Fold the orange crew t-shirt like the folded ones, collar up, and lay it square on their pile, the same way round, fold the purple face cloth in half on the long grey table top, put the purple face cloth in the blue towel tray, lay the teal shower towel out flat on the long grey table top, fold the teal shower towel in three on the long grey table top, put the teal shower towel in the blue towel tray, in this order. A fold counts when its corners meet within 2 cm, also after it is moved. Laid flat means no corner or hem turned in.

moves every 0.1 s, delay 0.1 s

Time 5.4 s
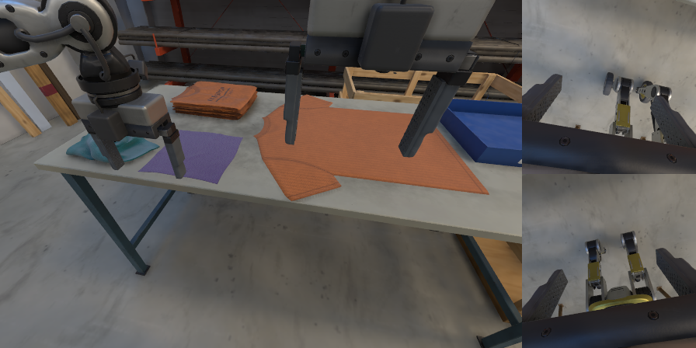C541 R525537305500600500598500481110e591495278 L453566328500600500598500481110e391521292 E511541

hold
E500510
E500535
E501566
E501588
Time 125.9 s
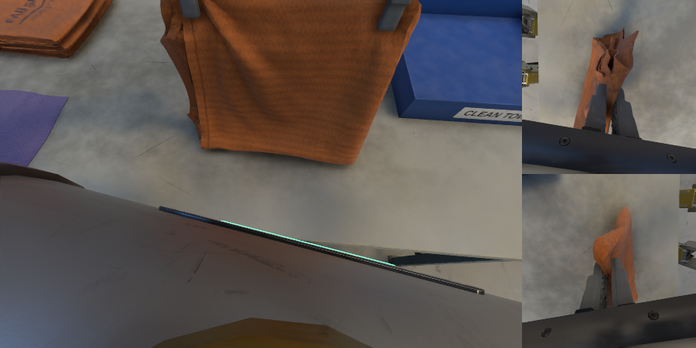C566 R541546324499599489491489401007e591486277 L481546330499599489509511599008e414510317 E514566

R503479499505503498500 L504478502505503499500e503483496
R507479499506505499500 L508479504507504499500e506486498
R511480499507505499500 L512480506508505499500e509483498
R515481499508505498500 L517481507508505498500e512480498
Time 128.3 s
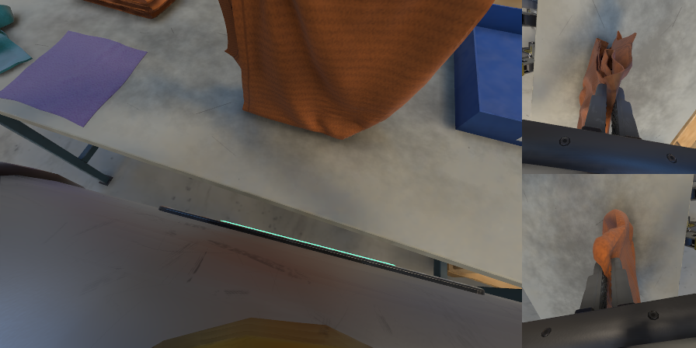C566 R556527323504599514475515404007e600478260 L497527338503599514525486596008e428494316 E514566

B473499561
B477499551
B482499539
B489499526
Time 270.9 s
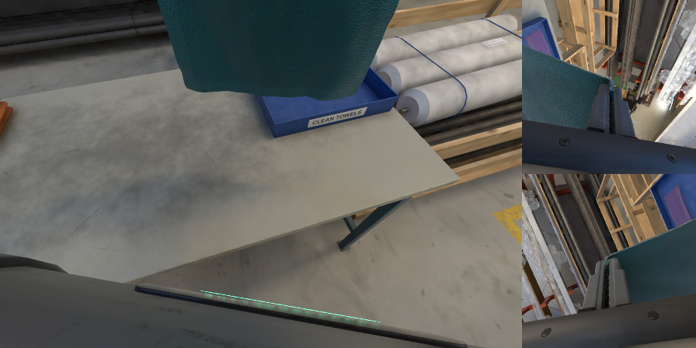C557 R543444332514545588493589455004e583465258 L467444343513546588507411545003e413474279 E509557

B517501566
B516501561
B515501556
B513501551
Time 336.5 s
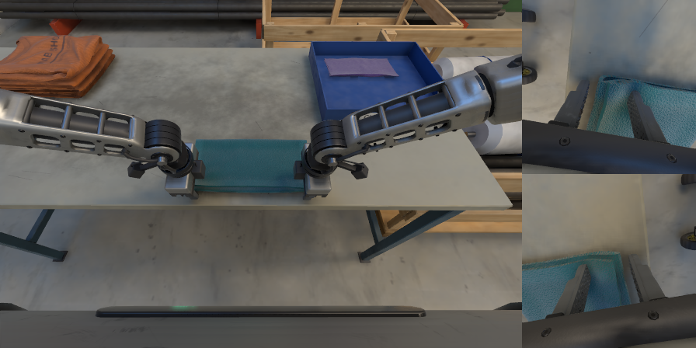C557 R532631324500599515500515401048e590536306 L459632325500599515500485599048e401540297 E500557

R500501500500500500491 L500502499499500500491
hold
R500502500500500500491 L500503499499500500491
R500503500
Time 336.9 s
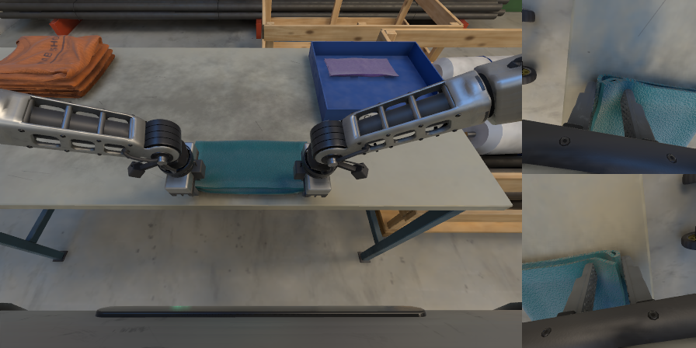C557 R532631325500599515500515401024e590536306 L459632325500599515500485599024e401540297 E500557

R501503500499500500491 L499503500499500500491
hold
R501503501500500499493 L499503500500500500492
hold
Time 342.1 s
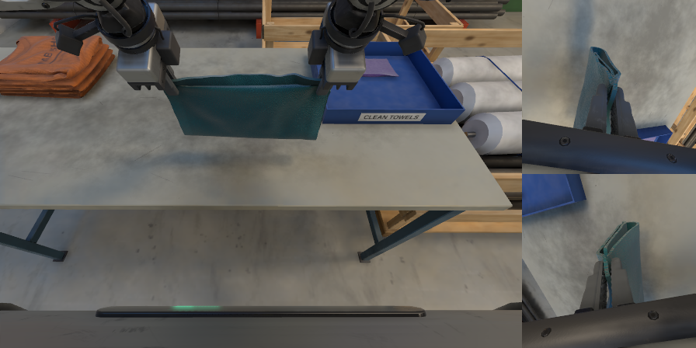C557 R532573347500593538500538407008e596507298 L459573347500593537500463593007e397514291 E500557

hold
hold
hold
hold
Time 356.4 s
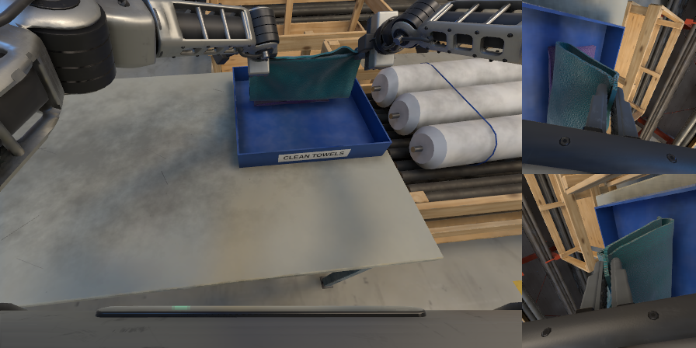C557 R570589408493566575507575434007e597531302 L498589401493566575494425566007e451533313 E500557

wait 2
R501506497499500500500 L500506497499500500500
R501513492497501500500 L500512493498500500500
R502518487496501500500 L500517488496500500500
R502520484495500500500 L501520484495500500500
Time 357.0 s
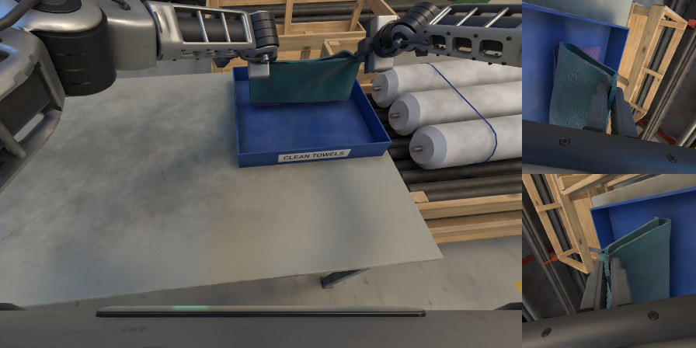C557 R570593406494569573506573432007e598532301 L498593399494568573494427568007e450535313 E500557

R502520481494500500500 L501520481495500500500
R502518479494500500500 L501518480494500500500
R502516478493500499500e507497495 L501517478493500499500e496499501
R502517478493500499500e506497496 L502517477493500499500e495499500
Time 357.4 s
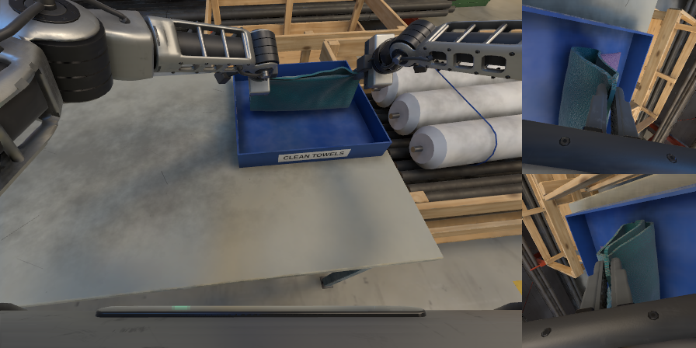C557 R571601397494575566506566425007e601533299 L499602391494574566494433574007e448536313 E500557

R501517478493500500500 L502517478493500500500
R502518478493500499500 L501518479493499500500
R502518479493500499500 L501518479492500499500
R502519479493500499500 L502518479492500499500
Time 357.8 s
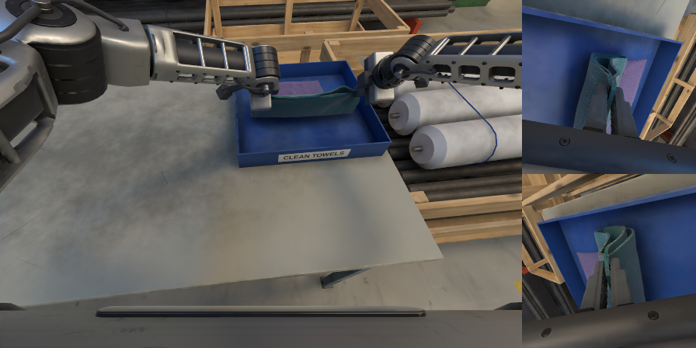C557 R572609388495581558507558419007e604533297 L500609381494581559493441581007e446538312 E500557

R502519478492500499500 L502518479492500499500
R502518479492500500500 L502519479492500500500
R502519479492500500500 L501519479491500500500
R502519479492500499500 L502519479491500499500
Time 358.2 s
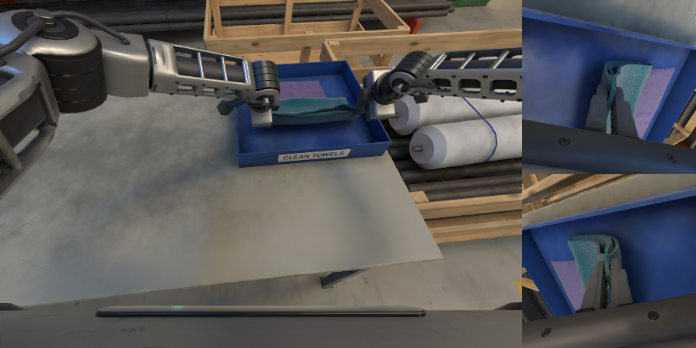C557 R573617378495587549507549413007e606535295 L500618372495587548493451587007e446541312 E500557

R501519479491500499500 L502519479492500499500
R502518480492500499500 L502519480492500499500
R502515485494500500500 L501514485494500500500
R501510489495500500500 L500509490496500500500
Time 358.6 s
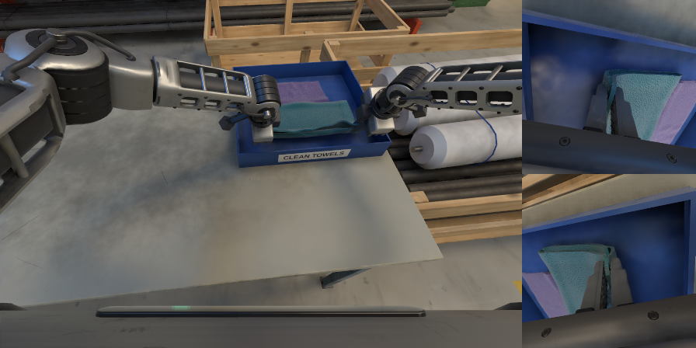C557 R574626369496592538508538408007e607537295 L501626363497592538492462592007e445545311 E500557

R500504494 L500505494
R500501498 L500502498
L500501499499500500500
hold
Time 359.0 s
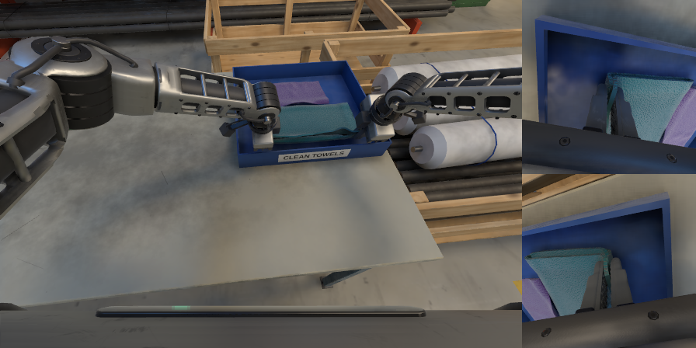C557 R574627367496593535508536407007e607538295 L501628361497593536492464593007e445546311 E500557

L500500500
hold
R500500500500500500529 L500500500500500500529
hold
hold
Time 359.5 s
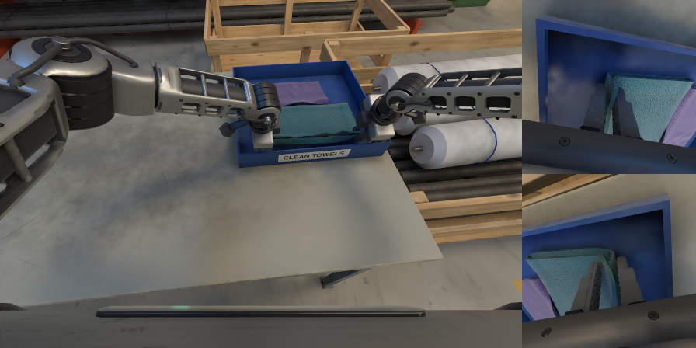C557 R574627367496593536508536407036e607538295 L501628361497593536492464593036e445546311 E500557

hold
hold
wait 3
R500497498498500499500 L501496497499500500500
R500492495497500499500 L501491494497500499500
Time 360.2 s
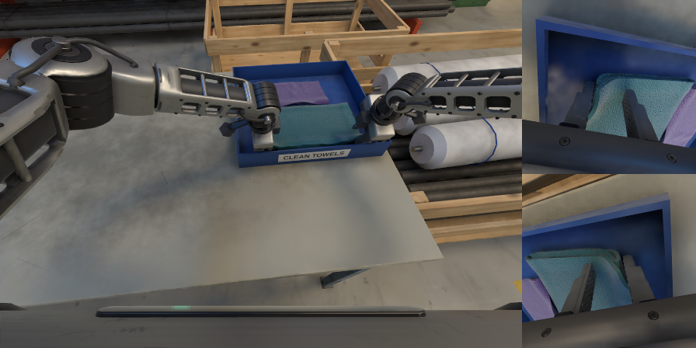C557 R574627367497594534508534406036e606537295 L502627360497594535492465593036e445545311 E500557

R500487493496500499500 L501486493496500499500
R501485492495500499500 L501484492495500500500
R501483494495499500500e503488498 L501483493495500500500
R500482494496499500500e503487498 L500482495496500499500
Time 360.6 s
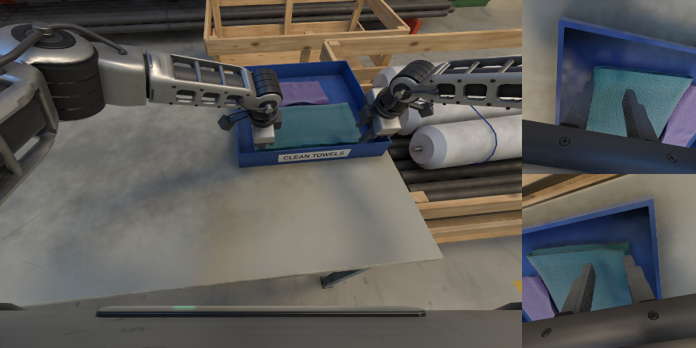C557 R574620364497596528509528404036e608533294 L502620357498596528492471595036e443541312 E500557

R500481495497500500500 L500481495497499500500
R500481496497501500500 L501481495497500500500
R501482496497500499500 L501482496497500500500
R500481497497500499500 L500482497497500500500
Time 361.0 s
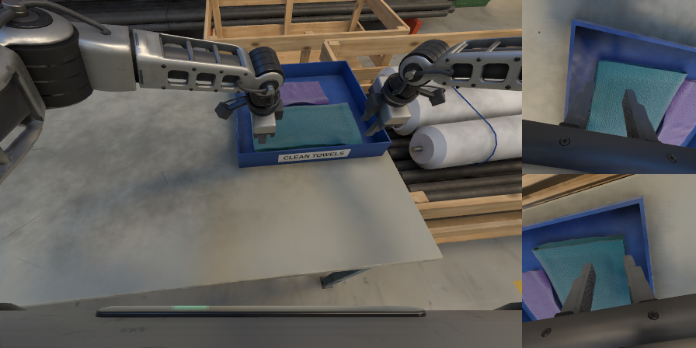C557 R574612362498597524509524403036e609529293 L502612355498597524491476597036e441537312 E500557

R500481497497500500500 L500481497497500500500
R500482497497500500500 L500482497498500500500
R500486498 L500485498498500499500
R500491498499500500500 L500491498
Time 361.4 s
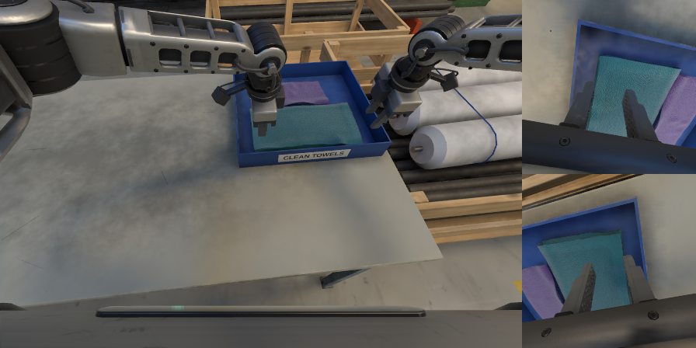C557 R574604361498598520509520403036e610526292 L502604354498598520491480597036e440533312 E500557

R501495499 L500496499
L501498500
hold
L500500500
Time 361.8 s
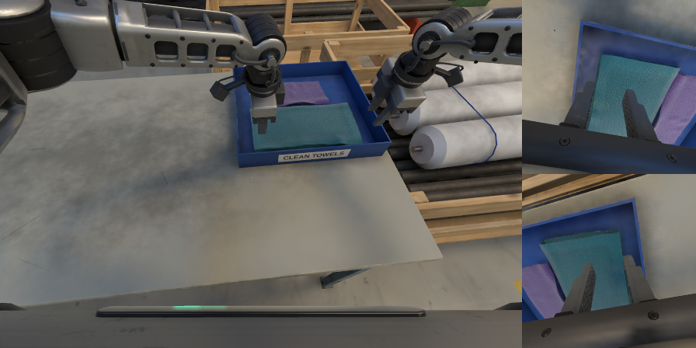C557 R574603360498598520509520402036e611525291 L502603353499598520491480598036e440533312 E500557

hold
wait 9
R499497495 L495501502500500497500
R498494490499500500500 L489503503501500493500
R497491486 L483504505502500489500
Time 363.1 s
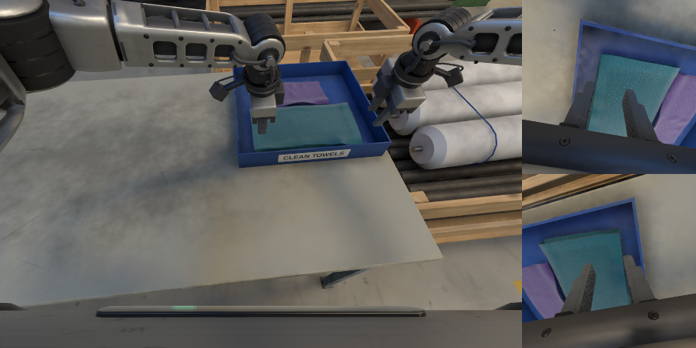C557 R574602359498598520509520402036e611524290 L501603354502598520490480597036e435533312 E500557

R497489483 L481505506502500486500
R497489482499500500500 L480505506502499485500
R497490482 L480505506502499485500
R496489482499500500500 L480505506502500486500
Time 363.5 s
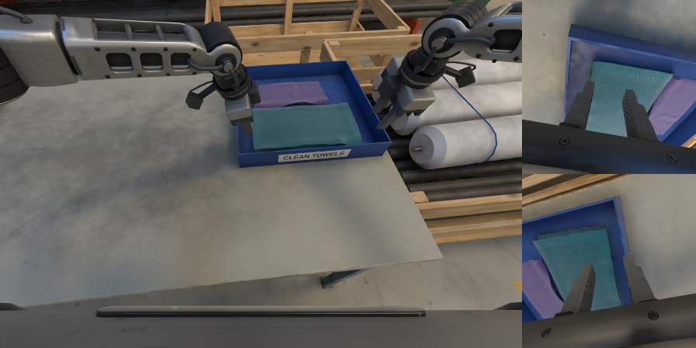C557 R573598352498598518509518402036e615522285 L492605356522595524485479597036e418538307 E500557

R497489481 L479504505502500486500
R497488482499500500500e506492490 L479504505502500486500
R496489482498500500500 L479504506502499485500
R496489482 L480504506502499485500
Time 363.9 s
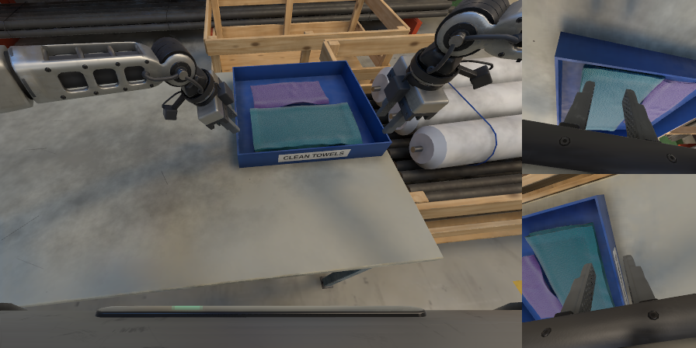C557 R571592343499599517509517402036e618519281 L483607359542587526481480596036e405544298 E500557

R497489482 L479504506502500486500
R497489482499500500500 L479503506502500486500
R497490483 L480503506502499486500
R497492487499500500500 L484503505502499489500
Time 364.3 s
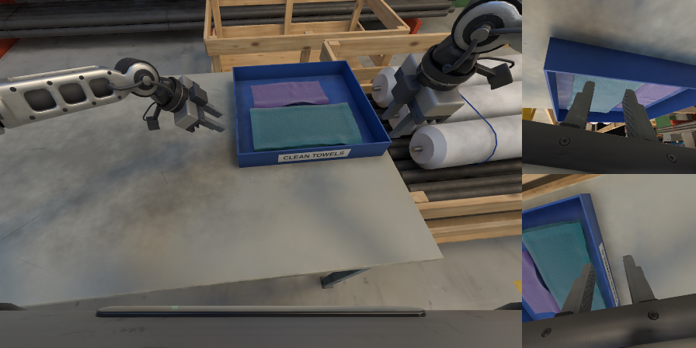C557 R570588335499599516509516402036e621518276 L474609361560575529475482595036e397550290 E500557

R498494490 L489502503502500493500
L495501501
L498500501500500499500
L500500500
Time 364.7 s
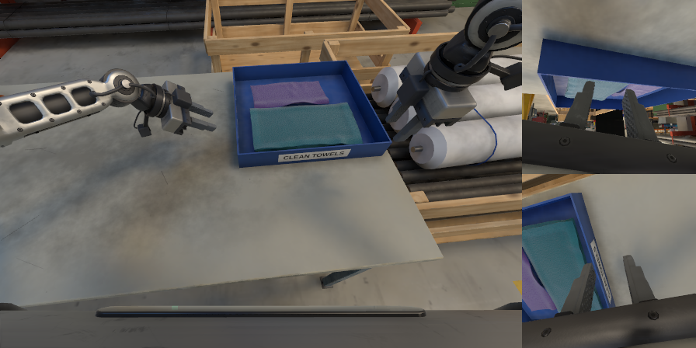C557 R569585332499599515509515402036e622518275 L470609363566568531473483595036e395553287 E500557

hold
R500500499500500500540 L500500498500500501540
R497500497500500500540 L496496492500500504540
R495499495500500500540 L492492484499501507540
